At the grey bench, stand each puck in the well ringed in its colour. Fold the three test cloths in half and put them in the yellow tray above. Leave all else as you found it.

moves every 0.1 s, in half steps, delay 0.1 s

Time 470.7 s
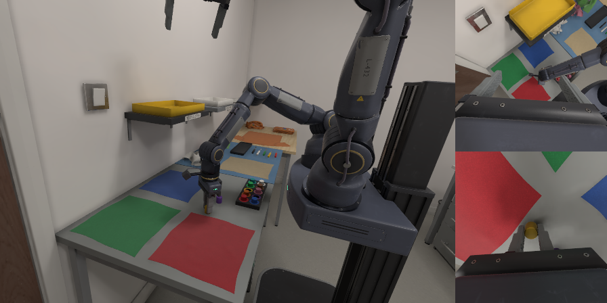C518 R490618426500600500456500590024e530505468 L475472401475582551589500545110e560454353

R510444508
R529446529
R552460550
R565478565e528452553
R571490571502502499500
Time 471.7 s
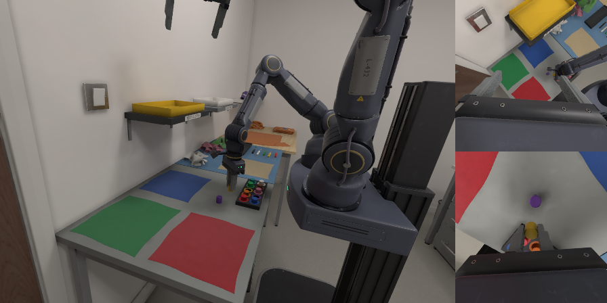C518 R514604449500600500456500590024e544482485 L475472401475582551589500545110e560454353

R571500571
R566504564
R559510557
R541522540
R527532526
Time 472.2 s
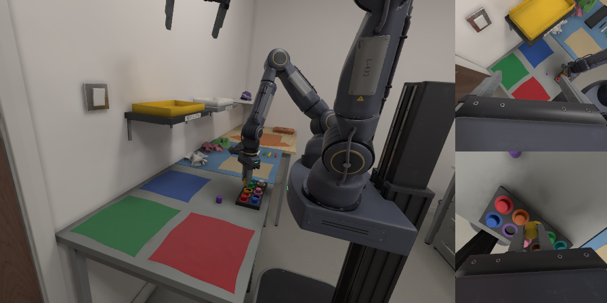C518 R531605466500600500456500590024e552475492 L475472401475582551589500545110e560454353

R512530511
R505522504500500500500e483516497
hold
R502504499
hold
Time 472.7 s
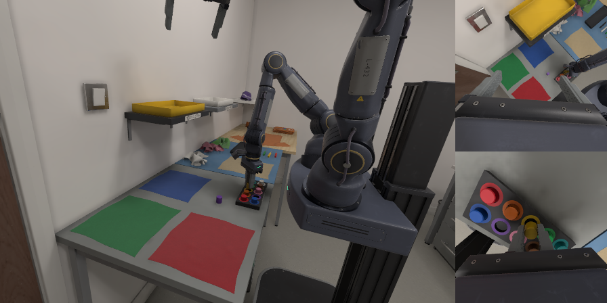C518 R534611470500600500456500590024e548479491 L475472401475582551589500545110e560454353

hold
R500500500
R500504500
R500506500
R502508499
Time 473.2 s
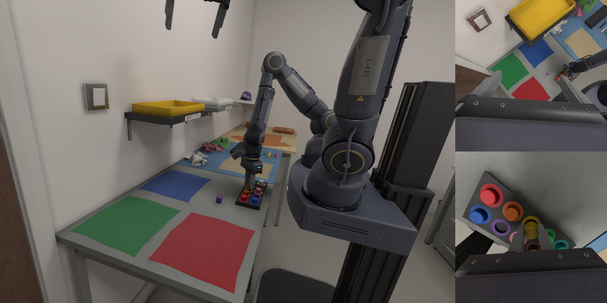C518 R534612470500600500456500590024e548479491 L475472401474582551589500545110e560454353

R503510501
R503512501
R501512502
R500508500
R500506500
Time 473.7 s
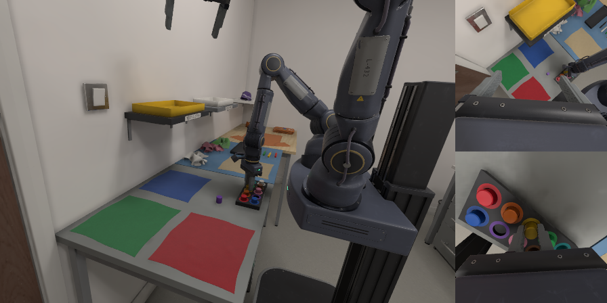C518 R534615470500600500456500590024e546481488 L475472401475582551589500545110e560454353

hold
R503500501
hold
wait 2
R503500501498498501513
hold
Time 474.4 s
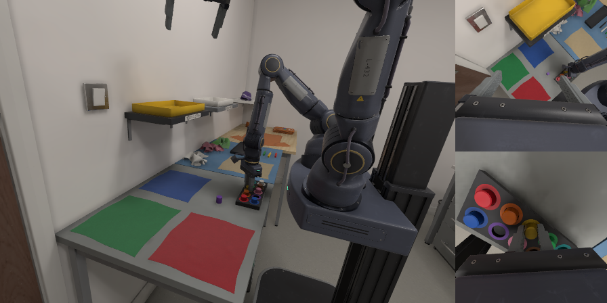C518 R534616469500600500456500590024e545482488 L475472401475582551589500545110e560454353

R503500501500500500500
hold
hold
hold
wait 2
R500484500
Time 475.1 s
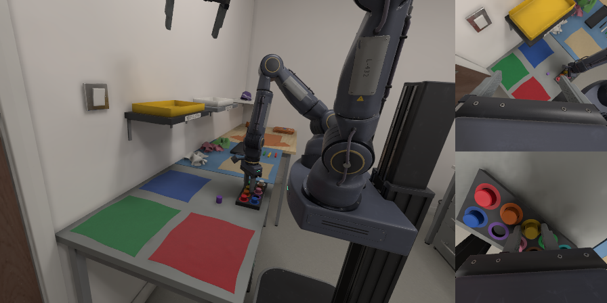C518 R534616469500600500456500590037e545482488 L475472401475582551589500545110e560454353

R500470500
R497456499
R490452492
R470458477
R449472462500502500505
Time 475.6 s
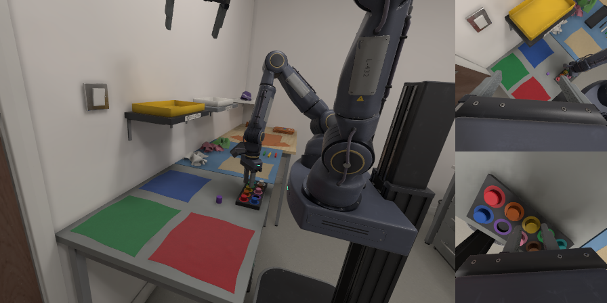C518 R533608469500600500456500590037e551477493 L475472401475582551589500545110e560454353

R433486453
R426496446500500500509
R424500443
R422502444
R427508448
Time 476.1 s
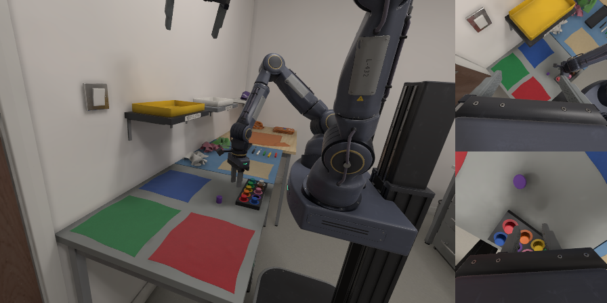C518 R516604457500600500456500590046e546482490 L475472401474582551589500545110e560454353

R436516454
R454532466
R472544480
R491546494
R499538498
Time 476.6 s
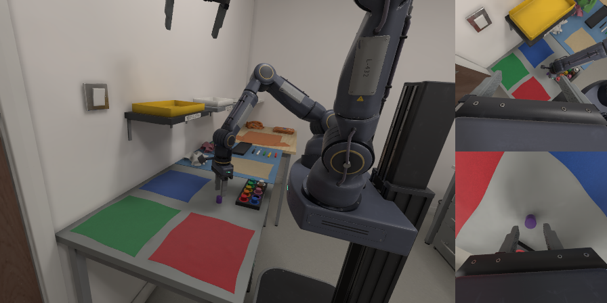C518 R501611446501600500456500590046e537493483 L475472401474582551589500545110e560454353

R501528502
R503518501
hold
R503502501
R501498502
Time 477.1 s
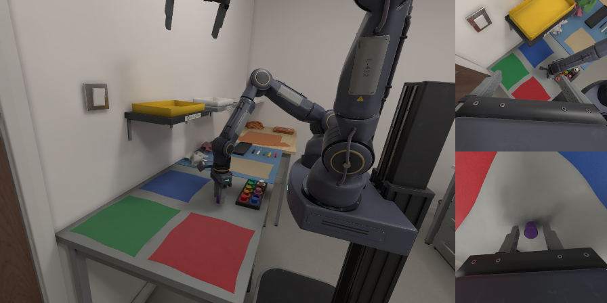C518 R501618446500600500456500590046e534497481 L475472401475582551589500545110e560454353

R501498502500500500473
hold
hold
hold
hold
hold
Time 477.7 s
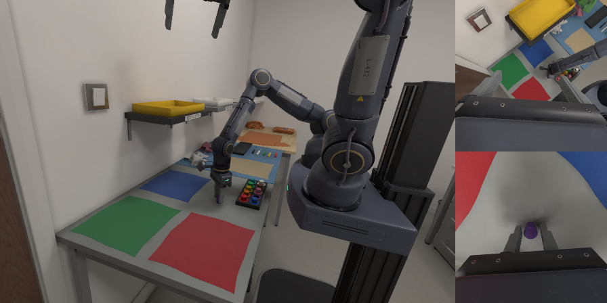C518 R501618446500600500456500590027e534497481 L475472401475582551589500545110e560454353

R503500501
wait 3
R503486501
R503468501e509484513
R506450501499498503500e518470517
R514442503
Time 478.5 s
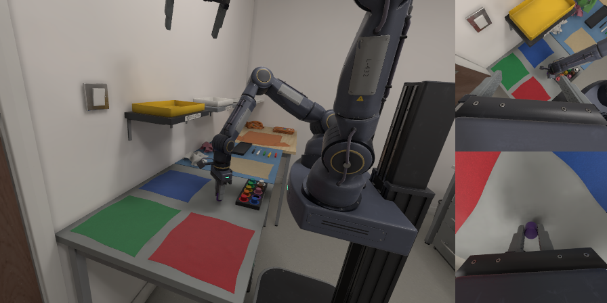C518 R501614446500600500456500590024e535495482 L475472401475582551589500545110e560454353

R540448510
R568462515
R591480521
R599492523
R602498524
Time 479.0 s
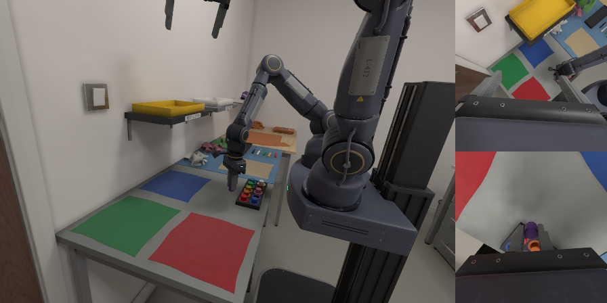C518 R515604449499600500455500590024e544483485 L475472401475582551589500545110e560454353

R599500523
R594504522
R580510519
R559522514
R536532507
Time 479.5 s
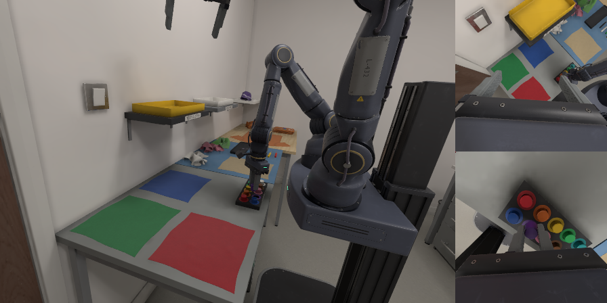C518 R538606455499600500455500590024e551474480 L475472401475582551589500545110e560454353

R517532503
R507524503
R503510501500500500500
hold
R500500500
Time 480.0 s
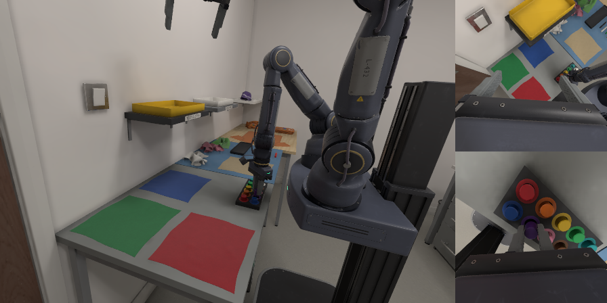C518 R541612455499600500455500590024e548476470 L475472401475582551589500545110e560454353

hold
hold
R502502499
R502506499
R502510499
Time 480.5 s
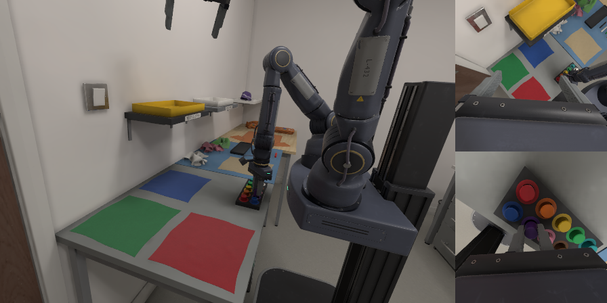C518 R541612455500600500455500589024e547477470 L475472401475582551589500545110e560454353

R500512500500502500500
R501512502
R503512501
R503508501
R503506501
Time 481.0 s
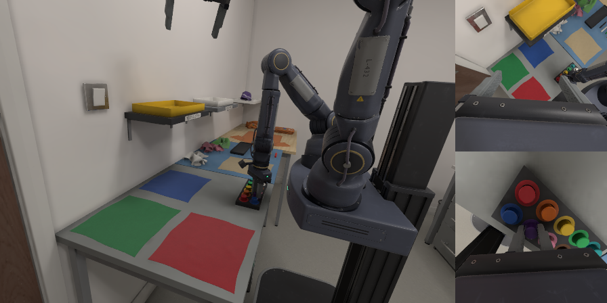C518 R541615455500600500456500590024e545479467 L475472401475582551589500545110e560454353

hold
hold
R503500501499500498513
hold
R501500502500500500500
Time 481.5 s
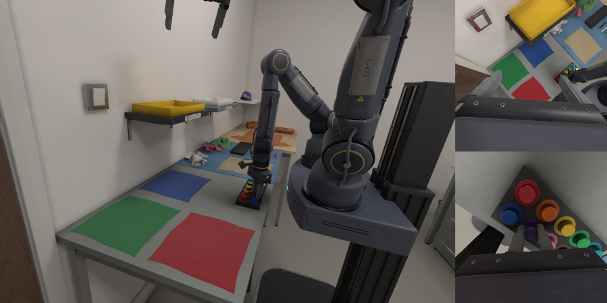C518 R541616455500600500456500590024e545480466 L475472401475582551589500545110e560454353

hold
hold
hold
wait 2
R503490501 L504512495497502499500
R503480501e508488531 L507528488494506499493
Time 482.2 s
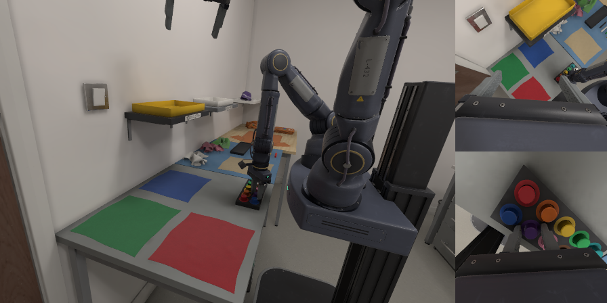C518 R541616455500600500456500590037e545480467 L475472401475582551589500545110e560454353

R503470501e514482543 L508544483493510500500
R502464499e521478546 L509556477490514499486
R493460490e521478543 L512572471486516500500
R485460481e519482540 L513584465483520499494
R482472476500492500500e509494528 L513590462483520499500
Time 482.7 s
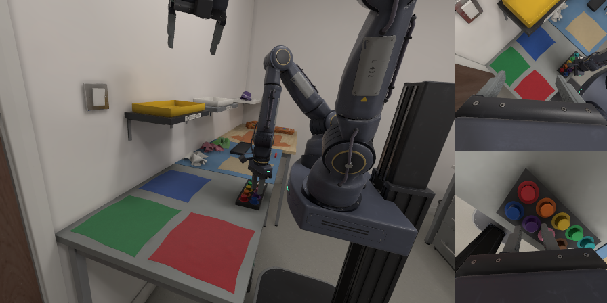C518 R541608454500600500456500590037e549475476 L476485396480586547593502536096e562454351

R482486476500484500500e498504516 L511594462483520499493
R478492474500480500500e490510507 L512596461483522499500
R476496471500480500500e485514503 L512596461483522499493
R472500466500480500500e482518498 L512594461482520498500
R467502462498478501505e479522494 L511594459480520499493
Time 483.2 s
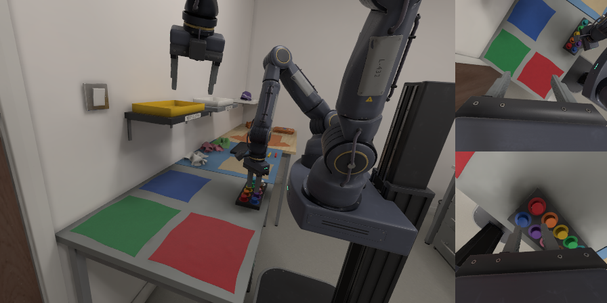C518 R535604447500600500445500584037e549475480 L479509386488592537598506517076e563454351

R466502460498478501500e478524493 L511594459481522500500
R466502460500478500510e478526493 L512592461483522499494
R466502460501478502500e479526490 L512592461483522499500
R465500458501480502504e480526487 L512594461482522498493
R466500460500480500500e480526487 L511594462480522499500
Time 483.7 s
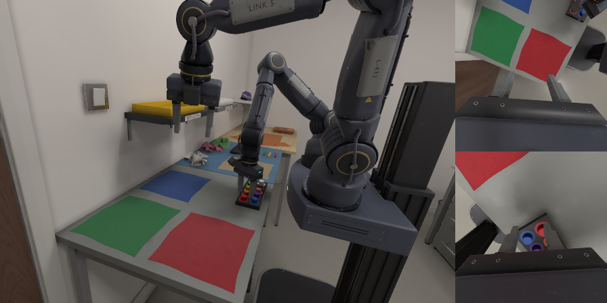C518 R526605437500600500430500571047e543482478 L481534375495597523600506497063e559455351

R466502460500478500505 L510594465478524500500
R466502460498478501500 L510592467478524500500
R466502460498480501500 L509590470480524499500
R466500460498480501500 L508590473483520499500
R466500460500478500500 L509592477488516501500
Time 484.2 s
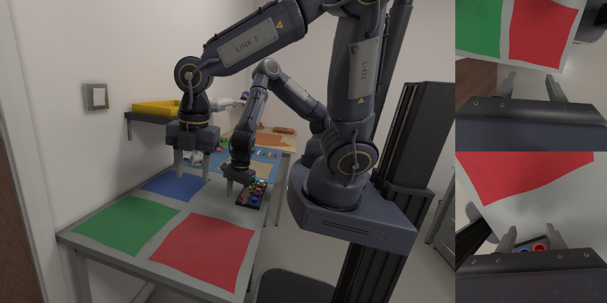C518 R516605426500600500418500557056e538488474 L483559366500600506597502475056e548458353

R467502462500478500500 L508592483493508500500
R472504466500480500500 L507596486
R477504472498480501500 L505598489
R479504476498480501500 L504598492
R480512477501484502500 L506596498
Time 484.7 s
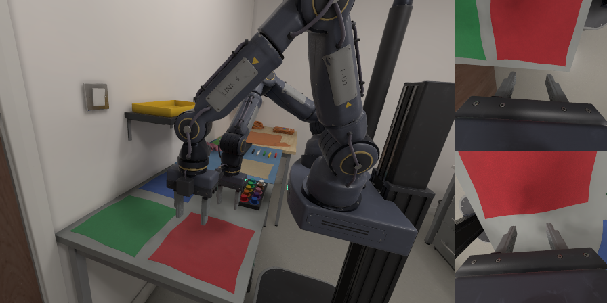C518 R508606417500600500408500540056e534496469 L484585361501600500595499468056e533465354

R480520473501488502500 L506598501
R483530478 L504588502
R488536486 L503580505
R494538494 L503568505
R499530498 L502552503
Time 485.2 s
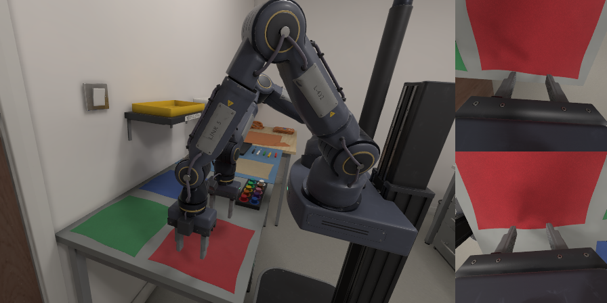C518 R503613411500600500405500532056e531503464 L485609361501600500595499468056e517479356

R503522501 L502534503
R503514501 L504522502
R501506502 L501510502
hold
hold
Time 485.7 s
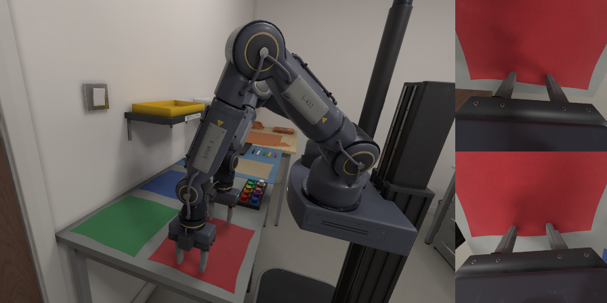C518 R503618411500600500405500532056e530507462 L485618361500600500595500468056e511486356

hold
hold
hold
L502496503
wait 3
L503500501
R501502502 L503502501
R501504502 L503504501
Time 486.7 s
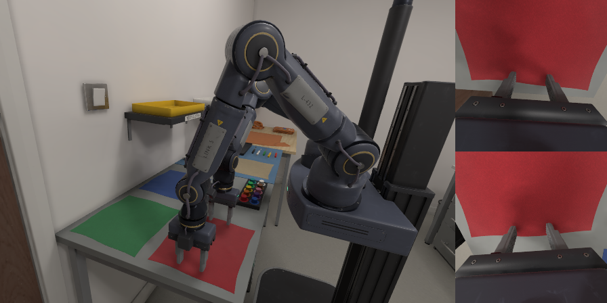C518 R503618411500600500405500532056e530507462 L485618361500600500595500468056e511486357

R501506502 L503506501
R503508501 L503508501
R503508501 L503508501
R501506502 L500506500
R501504502 L500504500
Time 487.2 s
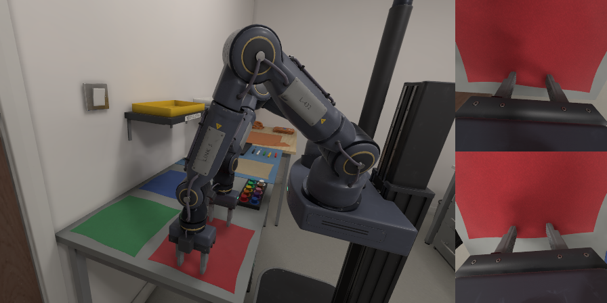C518 R503620411500600500405500532056e530509462 L485620361500600500595500468056e510487357

R501504502 L503506501
R501506502
hold
hold
R501506502500500500493 L503506501500500500493
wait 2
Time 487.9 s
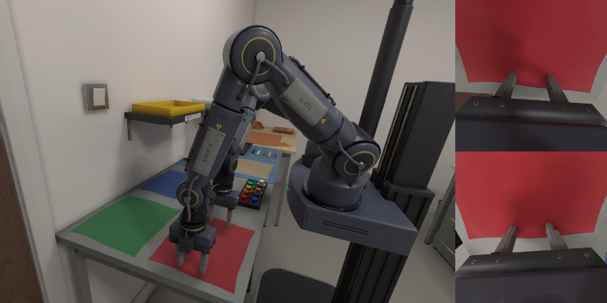C518 R502621411500600500405500532056e530509462 L485620361500600500595500468056e510487357

L503506501500500500504
L503506501500500500507
hold
R503506501498500501492 L503506501500500500492
hold
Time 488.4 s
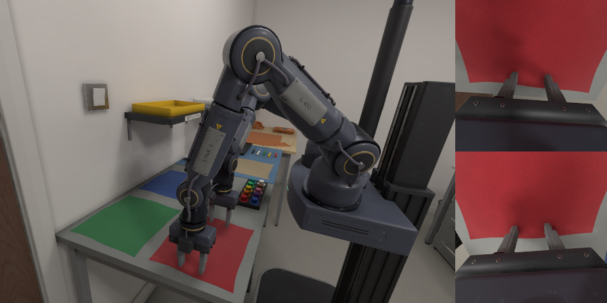C518 R502621411500600500405500532043e530509462 L485620361500600500595500468046e510487357

hold
hold
R502506503500500500493 L503506501500500500492
hold
hold
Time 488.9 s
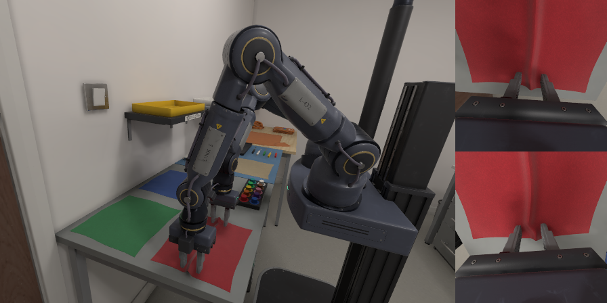C518 R502620411500600500405500532036e529509462 L485620361500600500595500468036e510487357

hold
R502506503500500500492 L503506501500500500492
hold
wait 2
R504506502500500500492 L503506501500500500492
hold
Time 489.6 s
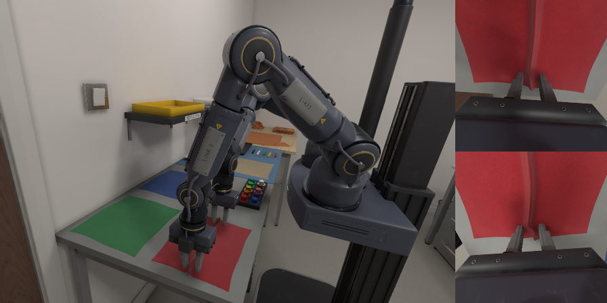C518 R502620411500600500405500532022e529509462 L485620361500600500595500468023e510487357

hold
hold
R504506502500500500493 L503506501500500500492
hold
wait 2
R504506502500500500493 L503506501500500500494
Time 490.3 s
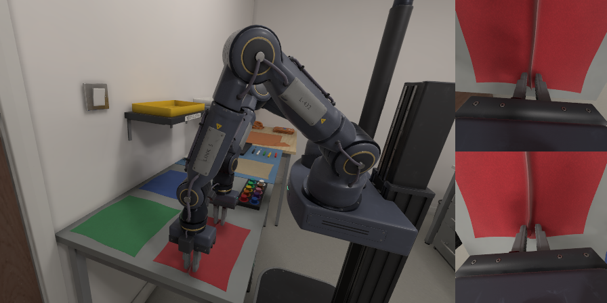C518 R502620411500600500405500532015e530509462 L485620361500600500595500468015e510487357

hold
hold
R504506502
L503506501500500500495
hold
hold
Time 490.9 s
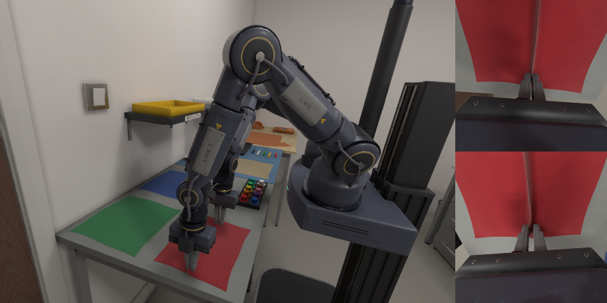C518 R502620411500600500405500532008e530509462 L485620361500600500595500468002e510487357

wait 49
R504500502 L503500501
R504492502 L503492501
R502482503 L503482501
R502472503500500500495e502488513 L503470501
R503462501 L503460501
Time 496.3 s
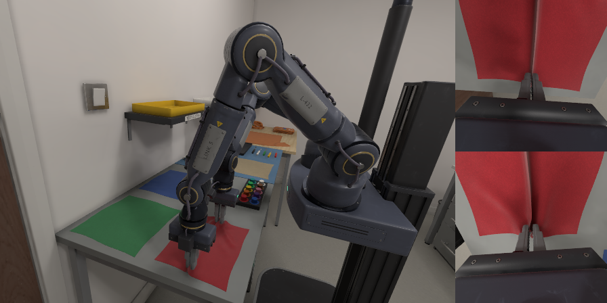C518 R502618411500600500405500532006e530507463 L485618361500600500595500468002e511486357

R503454501 L503454501
R503446501 L503446501e532462501
R503442501 L503440501e536460500
R501436502 L501436502e539460498
R503438501 L501438502e540464495
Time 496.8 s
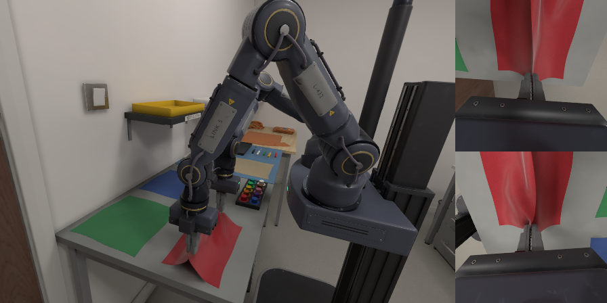C518 R502605411500600500405500532002e532500466 L485605361500600500595500468002e518477357

R503440501 L501440502e540466495
R503440501 L504440502e540468495
R503446501 L504446502e534474497
R501454502 L503454501e529478497
R501462502 L501462502
